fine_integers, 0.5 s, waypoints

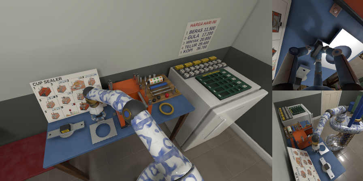R 361 559 801, -1 0 -100, -76 -65 0, 7, tips 0 -17 146, 6 7 144, -6 7 144. Base. Camera 17 177 1540, 66 21 -72, 31 -95 0
36078,55900,80133,-28484,13227,102,743,0,-1695,14594,592,683,14388,-605,686,14358,0,0,0

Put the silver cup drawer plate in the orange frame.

37444,55355,89978,-26349,16848,-69,1333,0,805,13194,-1608,-917,12388,1495,-914,12458,0,-1,0
